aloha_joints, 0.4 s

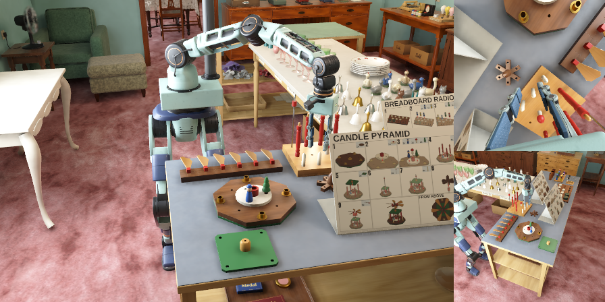R joints -57 67 -42 49 40 76 64, 539 435 138, -1 0 -100, -64 -77 1, 42. Torso joints 357. Base. Camera 1815 -101 794, -88 14 -45, 17 99 -2
[-0.988, 1.162, -0.740, 0.860, 0.693, 1.320, 1.120, 0.31, 0.357, 0.000, 0.000, 0.000]

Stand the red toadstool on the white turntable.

[-1.142, 1.114, -0.688, 0.954, 0.644, 1.262, 1.006, 0.31, 0.357, 0.000, 0.000, 0.000]
